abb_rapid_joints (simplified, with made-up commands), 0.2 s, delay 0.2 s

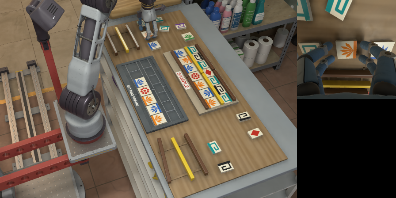R joints -39 22 98 0 59 126, 740 341 33, 0 0 -100, 5 -100 0, 60, tips 18 -38 147, 18 38 146, -18 38 147, -18 -38 146. Torso joints 245. Base. Camera 245 -946 1165, 23 60 -77, 93 -36 0
MoveAbsJ [-38.9,22.5,98.4,0.1,59.3,126.3], v10, fine, tool0;
g_MoveTo 59.5;
Set_thumb [18.4,-38.0,146.7];
Set_index [18.4,37.5,146.5];
Set_middle [-18.4,37.7,146.6];
Set_ring [-18.4,-37.7,146.4];
Set_torso [244.8];
Set_base [0.0,0.0,0.0];

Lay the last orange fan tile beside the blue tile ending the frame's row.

MoveAbsJ [-38.9,22.9,98.9,0.1,58.3,126.3], v10, fine, tool0;
g_MoveTo 46.4;
Set_thumb [18.4,-30.3,146.8];
Set_index [18.4,30.2,146.5];
Set_middle [-18.4,30.4,146.6];
Set_ring [-18.4,-30.4,146.4];
Set_base [0.0,0.1,0.0];
